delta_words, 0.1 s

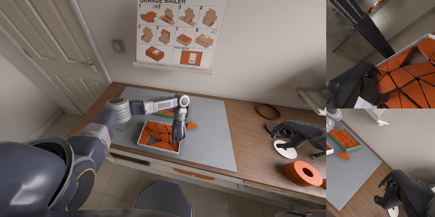R 445 406 178, 0 100 0, 5 0 100, 12, tips 15 27 125, 15 65 125, 7 44 74, -10 40 66, -22 39 60. L 67 609 280, 1 100 0, 10 0 100, 35, tips 15 -12 125, 15 -81 125, 7 -43 71, -10 -40 61, -22 -40 55. Base. Head 13 50. Camera 669, 0 77 64, 100 0 0

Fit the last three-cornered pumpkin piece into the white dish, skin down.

R right 0 close 1t500500500i500500500m500500500r500500500l500500500 L right 0t500500500i500500500m500500502r500500502l501501505 B500500500
